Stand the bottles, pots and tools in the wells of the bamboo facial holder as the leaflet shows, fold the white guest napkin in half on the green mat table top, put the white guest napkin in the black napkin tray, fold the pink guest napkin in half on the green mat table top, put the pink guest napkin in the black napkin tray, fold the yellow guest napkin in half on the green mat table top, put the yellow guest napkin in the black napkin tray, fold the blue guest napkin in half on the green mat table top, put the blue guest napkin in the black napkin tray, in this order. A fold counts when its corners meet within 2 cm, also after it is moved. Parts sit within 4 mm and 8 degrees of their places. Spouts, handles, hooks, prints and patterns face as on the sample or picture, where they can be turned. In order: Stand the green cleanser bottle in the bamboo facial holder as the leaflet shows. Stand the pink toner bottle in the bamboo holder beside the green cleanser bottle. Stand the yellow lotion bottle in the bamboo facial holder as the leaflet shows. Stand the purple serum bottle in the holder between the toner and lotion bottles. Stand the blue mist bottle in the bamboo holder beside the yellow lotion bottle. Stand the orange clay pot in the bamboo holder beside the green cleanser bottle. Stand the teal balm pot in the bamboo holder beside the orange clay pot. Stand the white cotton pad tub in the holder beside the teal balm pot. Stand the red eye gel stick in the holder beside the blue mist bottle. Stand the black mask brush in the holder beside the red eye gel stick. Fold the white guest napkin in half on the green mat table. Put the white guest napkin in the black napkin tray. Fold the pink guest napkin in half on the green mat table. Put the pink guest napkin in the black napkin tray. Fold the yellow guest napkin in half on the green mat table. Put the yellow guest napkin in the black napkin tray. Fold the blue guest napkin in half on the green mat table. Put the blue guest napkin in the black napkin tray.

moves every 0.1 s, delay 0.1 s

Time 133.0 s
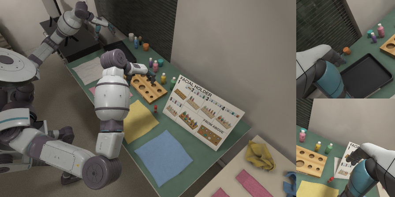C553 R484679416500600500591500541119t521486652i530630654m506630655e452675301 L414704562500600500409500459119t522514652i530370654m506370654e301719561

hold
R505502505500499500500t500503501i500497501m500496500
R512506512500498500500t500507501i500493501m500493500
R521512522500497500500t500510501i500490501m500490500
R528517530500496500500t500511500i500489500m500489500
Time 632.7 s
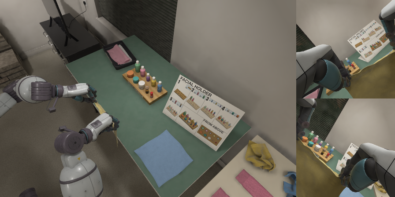C553 R450697360526593528564462567000t520550653i534559654m505560654e440728238 L421695399533593517417537458000t521450654i531436655m505440654e294710431

hold
hold
hold
hold
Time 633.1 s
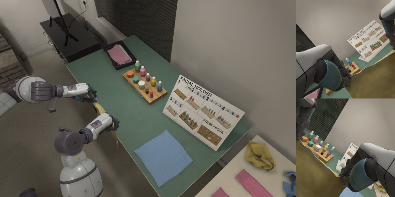C553 R450697360526592528564462567000t520550653i534559654m505560654e440728238 L421695399533593517417537458000t521450654i531436655m505440654e294710431

hold
hold
hold
hold
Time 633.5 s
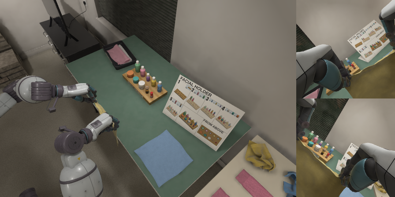C553 R450697360526592528564462567000t520550653i534559654m505560654e440728238 L421695399533593517417537458000t521450654i531436655m505440654e294710431

hold
hold
hold
hold
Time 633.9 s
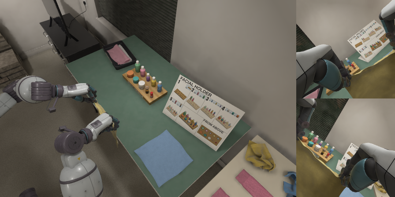C553 R450697360526592528564462567000t520550653i534559654m505560654e440728238 L421695399533593517417537458000t521450654i531436655m505440654e294710431

hold
hold
hold
hold
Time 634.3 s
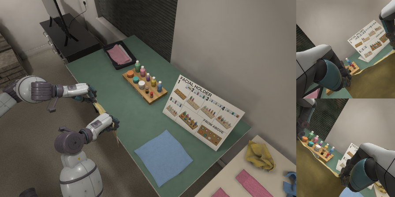C553 R450697360526592528564462567000t520550653i534559654m505560654e440728238 L421695399533593517417537458000t521450654i531436655m505440654e294710431

hold
hold
hold
hold
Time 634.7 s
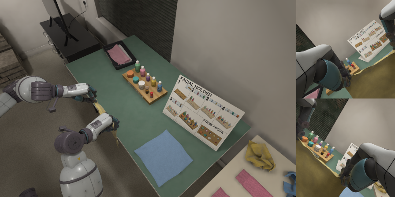C553 R450697360526592528564462567000t520550653i534559654m505560654e440728238 L421695399533593517417537458000t521450654i531436655m505440654e294710431

hold
hold
R494505495 L494505496
R489511491 L489512491
R488523491 L488524491
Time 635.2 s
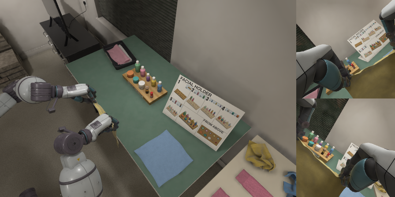C553 R448699359526592528564462567000t520550653i534559654m505560654e440729236 L419697397533593517417537458000t521450654i531436655m505440654e292712431

R492531494 L493532495e486515500
R504534503 L506535505499500501500
R516528512 L519528514
R525520520499500501500e499504506 L528519521499500502500
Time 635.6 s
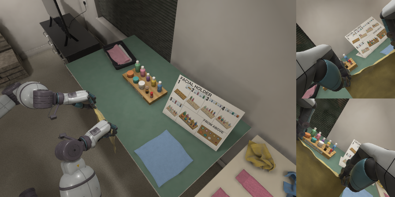C553 R448710358526592528564462567000t520550653i534559654m505560654e438735232 L419708397533593517417537458000t521450654i531436655m505440654e289717431

R530513523498500501500e501498511 L532513525
R532508524499500501500 L533510526499500501500
R531509524499500501500 L533510526499500501500
R531512524499500501500 L532514525e517500495
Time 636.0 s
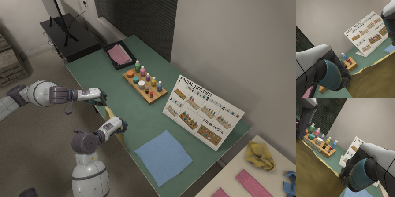C553 R460715367524593526564465568000t520550653i534559654m505560654e438736236 L432714407531594515416534457000t521450654i531436655m505440654e295719429

R531515523499500501500 L532517525500500501500
R530518523499500501500 L531519524500500501500
R529519522499500501500 L530520524499500502500
R528520522499500501500e498500515 L529523523
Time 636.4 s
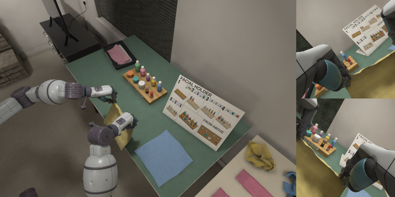C553 R472722377522595524565468569000t520550653i534559654m505560654e437736244 L444721416528595514415531457000t521450654i531436655m505440654e302720427

R528522521499500501500e498499514 L528524523499500501500
R527524520499500501500 L527526521500500501500
R526525519499500501500 L526527520500500501500
R524527518499500501500 L524530519500500501500e518506491
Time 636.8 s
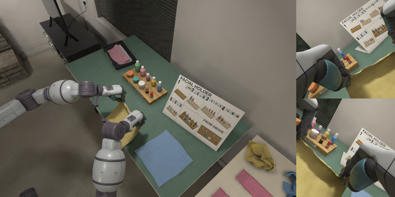C553 R484733386519596521566471570000t520550653i534559654m505560654e436736252 L457732426525596513414528457000t521450654i531436655m505440654e311722422

R523528518 L523531519499500501500e517505491
R523530517499500500500 L523532519499500501500e517503491
R522529517 L523532518500500501500e518505489
R521527515500500500500 L521529517
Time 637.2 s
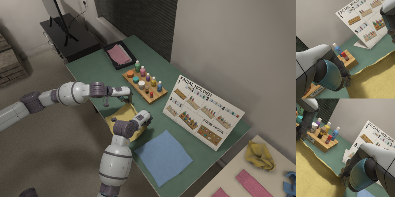C553 R493745393518596519566474570000t520550653i534559654m505560654e434737259 L466745433523597511413525457000t521450654i531436655m505440654e319724418

R519523514 L519526515
R516518511 L515519513
R512512509 L511514509
R506506504 L506507505
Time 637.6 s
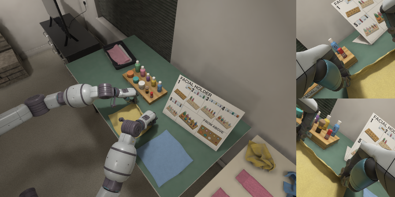C553 R500753398518596520566474570000t520550653i534559654m505560654e432738264 L473754438522597512413525457000t521450654i531436655m505440654e324726414

hold
hold
R500499500
L499500500
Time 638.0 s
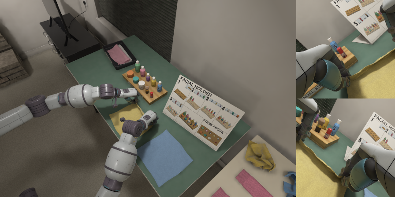C553 R500753398518596520566473570000t520550653i534559654m505560654e432738265 L474754438523597512414526457000t521450654i531436655m505440654e325726413

R497497498501500499500 L496497498501499498500
R492493495503500497500 L492493495502499496500
R486489491505500495500 L487488491503500494500
R483486488507500494500e501513474 L483485488504501492500
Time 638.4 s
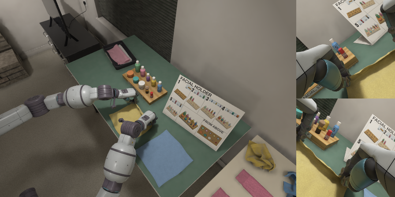C553 R497751396522595523565468569000t520550653i534559654m505560654e432740260 L471752437528595514415531457000t521450654i531436655m505440654e320728416

R481487487507500494500e500514472 L480487487505500491500
R480489487507500493500e499515473 L480489486505500491500
R479493487508500493500 L480493485505500491500e470514508
R479495486508500493500 L478496486505500491500
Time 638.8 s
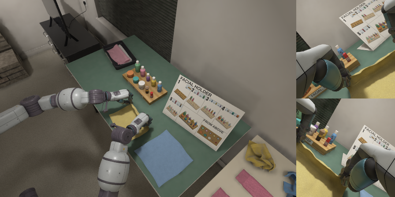C553 R491746392530590532562456565000t520550653i534559654m505560654e432745252 L464747432538590520419543459000t521450654i531437655m505440654e311733419

R478499486508500493500m501493497 L477499485505500491500
R477501486508500493500 L477501485504501491500
R477505486507499494500 L478504485504501492500
R479506487505500495500 L478506487504500493500
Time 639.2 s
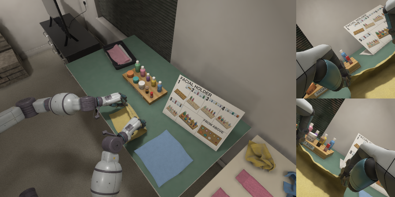C553 R482745387539582542557443560000t520550653i534559654m505560654e428754242 L455746427550583525426556463000t521450654i531437655m505440654e299740421

R480508489504500496500 L481508487503500495500e477516498
R483508490504500497500 L483508489502500496500e480512498
R487506491503500497500 L487507491502500496500e484510498
R490505493502500498500 L490505493e488509498
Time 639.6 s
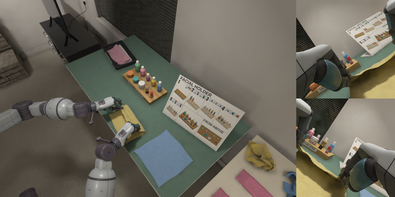C553 R474748382544577547553436556000t520550653i534559654m505560654e422763233 L447749421556578529431563465000t521450654i531437655m505440654e287748420

L495503497
hold
hold
L500500500
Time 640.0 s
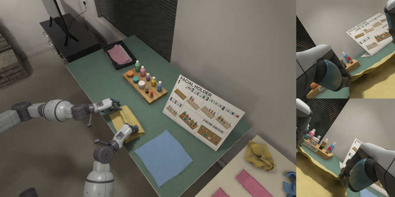C553 R473748381544576547553435555000t520550653i534559654m505560654e422764232 L446750421557577529431564465000t521450654i531437655m505440654e286750419

hold
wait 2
R499500501
hold
hold
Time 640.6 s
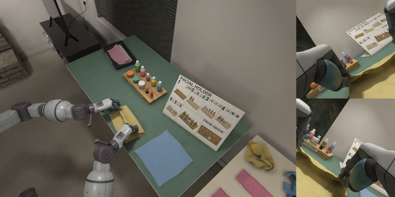C553 R473748381544576547553435555000t520550653i534559654m505560654e422764232 L446750421557577529431564465000t521450654i531437655m505440654e286749419

hold
R497502497501501499500 L497502498501501498500
R493503494502502498500 L494504495501502497500
R488506492503503497500 L490506493502504496500
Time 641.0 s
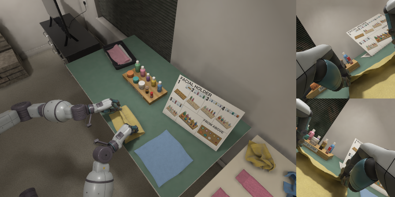C553 R471749380546575548553434554000t520550653i534559654m505560654e420766231 L445750420558576529432565467000t521450654i531437655m505440654e284751419

R486506491504504496500e485518493 L488506492503505495500
R484508490504505496500e483520493 L487509492503505494500
R485508489504505496500e482520493 L488510491502504494500
R487509490503504496500e483518492 L489510492502503496500
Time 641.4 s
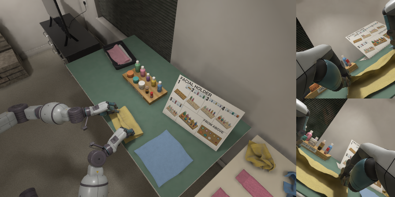C553 R466751377551571549552429548000t520550653i534559654m505560654e416772229 L441753417565571528435571473000t521450654i531437655m505440654e278754418

R489509492503502497500 L491508493501501497500
R491508494502500498500 L493506495501500498500
R493506496501500498500 L495506496500500498500
R497503498
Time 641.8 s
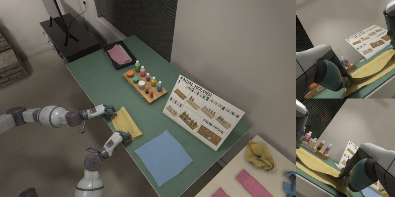C553 R462754373556567550550425544000t520550653i534559654m505560654e409778225 L437755414569567528437574475000t521450654i531437655m505440654e272760415

hold
hold
hold
Ri495487494 L500500500
Rt503513495i496494497m501501498 Lt502483493i498510496m501500498
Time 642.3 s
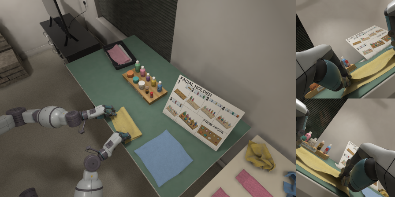C553 R462755373556566550550425544000t520550653i534559654m505560654e409779225 L437756414569567527438574475000t521450654i531437655m505440654e271760415

Rt502497499i497509500m501513500 Lt501501498i499494500m501488500
Rt502486501i500515500m501515500 Lt500514499i499483500m501481501
Rt503483502i499521501m501517501 Lt501516499i499481499m500480501
Rt502485502i499518501m500513501 Li500484499m500488501
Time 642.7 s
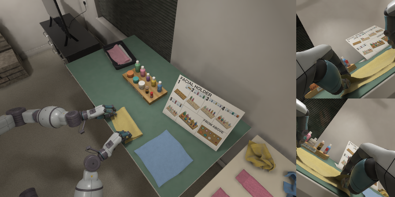C553 R462755373556566550550425544014t521540653i531573654m506575654e409779225 L437756414569567527438574475016t521460653i530424655m506423654e271760415

Rt500494500i499509500m500507500 Lt500506500i500494499
Rt500496500i500502500m500502500 Lt500503501i500499500
Rt500496500i500499500 Lm500501500
Lt500503502
Rt500495501i500499500
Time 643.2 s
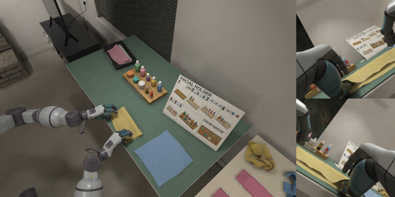C553 R462754373556566550550425544025t521536652i530582655m506582654e409779225 L437756414569567527438574475025t521464653i530418654m506419654e271760415

Lt501504501
R500500500 L501501500
R501499500t500495501 L501500500
R501498500 L501499500t501505500
R501497501t500495501 L501498501
R501497501t500496501 L501497501
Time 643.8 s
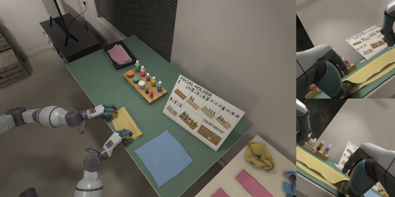C553 R462754373556566550550425544028t521533653i530581655m506582654e409778226 L437755414569567527438574475027t522466653i530418654m506419654e272760415

R501497501 L501497501t500502501
R501497500t500501500 L500497500t500499500
Rt500503500 L500497500t499497500
R500498500
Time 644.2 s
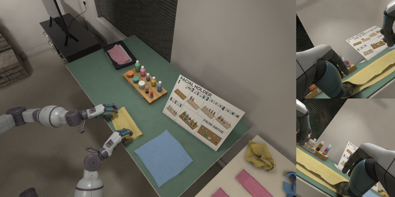C553 R462752374556566550550425544029t521532654i530581655m506582654e409778226 L437754414569567527438574475028t522467653i530418654m506419654e272759416

hold
Lt500499500
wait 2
R497500497 L497500499
R494500494 L493500497e494497503
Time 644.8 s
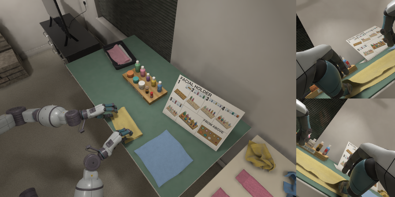C553 R462752374556566550550425544027t522534654i530581655m506582654e409778226 L437754414569567527438574475026t521465653i530418654m506419654e272759416

R491500491 L488499495
R489498490e499500489 L486499494
R488497490499500501500 L485498493500500501500
R488496489498500502500 L485497493500500503500
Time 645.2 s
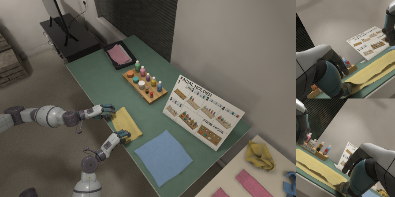C553 R459752371556566550550425544027t522534654i530581655m506582654e409778223 L433753412569567527438574475026t521465653i530418654m506419654e268758417

R488496490498500503500 L486494493499500504500
R489493492497500503500 L488492493498500504500
R491489494496500505500 L491488494497500506500
R493485496494500507500 L494486494496500508500
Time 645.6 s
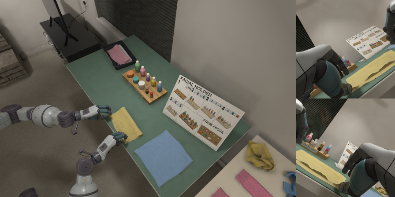C553 R454750367554569548552428546027t522534654i530581655m506582654e409777221 L427751410566570527435571474026t521465653i530418654m506419654e265755419

R496484498493500507500 L497485495496500509500
R496486499494500506500e516483511 L498486496497500508500
R497489499495500505500e513487509 L499488497497500506500
R498492499496500504500e509491507 L499492498498500505500e505485507
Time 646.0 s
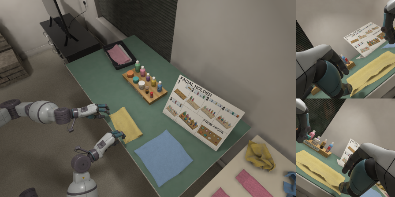C553 R451744365546578542559438552027t522534654i530581655m506581654e416771225 L425745408557579523427562471026t521465653i530418654m506419654e268746424

R499496500 L499496499
hold
hold
hold
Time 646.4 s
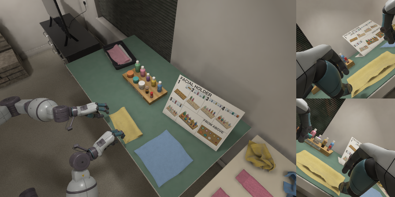C553 R451743365544581540560441553027t522534654i530581655m506581654e417769226 L424744407554581522425559470026t521465653i530418654m506419654e269743425

R502500501499500501500t500499500i500501500m500501500 L503500501499500502500t500502500i500499500m500498500
R504499502497499503500t500496500i500505500m500505500 L505499502498500504500t500505500i500495500m500494500
R507499504496499505500t500492500i500508500m500508500 L507498503497499506500t500509500i500492500m500491500
R509498505495499506500t500490500i500511500m500510500 L508498504497499507500t500511500i500489500m500489500
R509498505494499506500t500489499i500511500m500511500 L509499504496499508500t500512500i500489500m500489500
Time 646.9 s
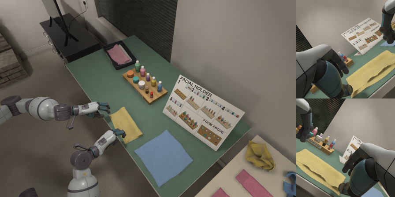C553 R452743366540584537562446556038t521529654i530587655m506587654e420767229 L426744408549585520422553468039t521471653i530412654m506412654e274740426

R509498505493499506500t500489499i500511500m500511500 L509498504496499508500t500511500i500489500m500489500
R509499505494499506500t500488500i500511500m500511500 L509498504496499508500t500511500i500489500m500489500
R509498505494499506500t500488500i500511500m500511500 L509498504496499508500t500511500i500489500m500489500
R509498505494499507500t500488500i500511500m500511500 L509498504496499508500t500512500i500489500m500489500
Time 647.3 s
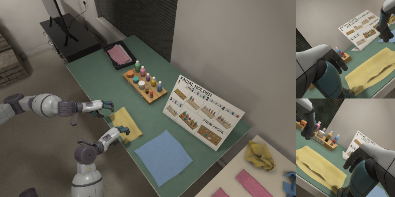C553 R455742368533589530565455561062t521517653i530599655m506599654e423763233 L429744409540590517417544464063t521483653i530400654m506400654e279737427

R509498505494499507500t500488500i500511500m500512500 L509498504496499508500t500512500i500489500m500489500
R509499505494499506500t500488500i500511500m500512500e510484512 L509498505497499508500t500512500i500489500m500489500
R509499505493499506500t500489500i500510500m500510500e509485513 L510499504496499508500t501510500i500490500m500490500e520487501
R510498505494499506500i500507500e508486514 L509499504496498508500
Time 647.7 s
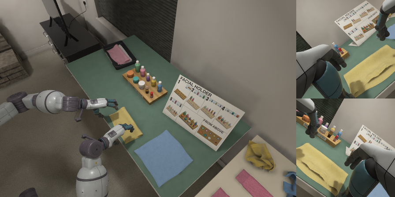C553 R459742370523595522568468566095t521500653i530615655m506616655e427756240 L433743411528595512413530461095t521500654i530384655m506385655e289732427

R509498506494499506500t500497500m500503500 L509498504496498507500
R509498505494499506500 L509499504497499508500t500501500
R509499505494499506500 L509498505497499508500
R509499505494499506500 L509499504496499508500
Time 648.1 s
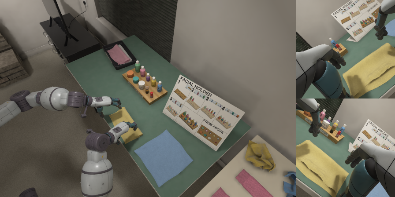C553 R462742371514598514569480569105t521495653i530620655m506620655e430751246 L436743413517598508411518458104t522504654i530380655m506380654e298728426

R509499506494499506500 L509500504496499508500
R509499506494499506500 L510500504496499508500
R509500506494499506500 L510500505497499508500
R510500506494499506500 L510500505497499507500
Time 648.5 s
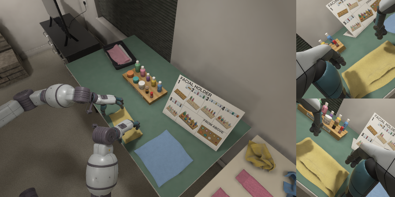C553 R465742373505600505569493572105t521495653i530620655m506620655e431746253 L440743414505600502410506456104t521505653i530380655m506380654e306724424

R511500506494499506500 L510501506497499507500
R511502508495499505500 L511502507497499506500
R513503509496500504500 L513503509498499505500
R514506510497500503500 L514504510498500504500
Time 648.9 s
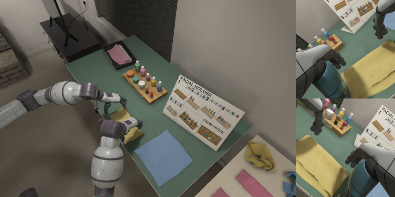C553 R469742376497600497568504573105t521495653i530620655m506620655e432741260 L443744416495600498411495455104t521505653i530380655m506380654e314721421

R514506510497500503500 L514506510498500504500e516491494
R511509509497500502500 L512510508498500504500
R509511507497500502500 L509511507499500503500
R505515505 L506515504
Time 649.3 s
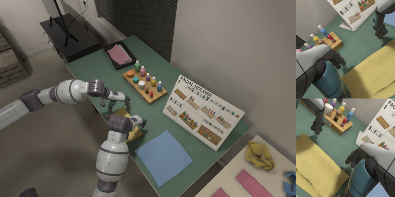C553 R474745379492599493568511573105t521495653i530620655m506620655e432738265 L448747420489599495411488455104t521505653i530380655m506380654e320719418

R503516502 L503516503500500500500
R501516500 L501516501
R501513500 L500514500
R500511500 L500511500
